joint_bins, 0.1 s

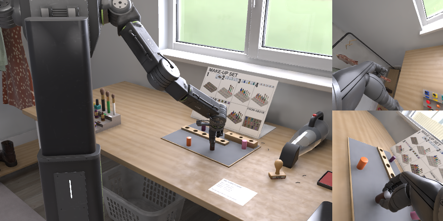R joints -43 25 48 55 107 -46 -93, 46 -605 808, 0 0 -100, 98 -22 0, 15, tips 13 25 104, 20 52 105, 5 52 105, -8 34 50, -17 33 46. L joints 130 25 -112 102 88 -68 77, 547 31 1351, 0 0 -100, -100 0 0, 81, tips 13 10 103, 18 -89 104, 3 -90 105, -11 -90 102, -24 -88 86. Torso joints 917. Base. Camera -1330 -223 1511, 92 -12 -36, -13 -99 0

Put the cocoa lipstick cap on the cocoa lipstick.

118 124 124 152 121 134 142 0 128 128 128 128 128 128 128 128 128 128 128 128 128 128 127 128 128 128 128 128 128 128 255 128 128 128 128 128 128 128 128 128 128 128 128 128 128 128 128 128 128 128
